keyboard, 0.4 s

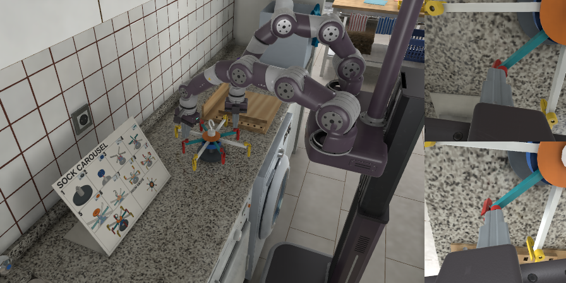R 105 837 1262, 0 100 0, -99 0 14, 0. L -109 837 1182, -10 99 7, 82 12 -56, 0. Base. Camera 971, 0 59 80, 100 0 0

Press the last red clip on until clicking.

R> a1 L> a1
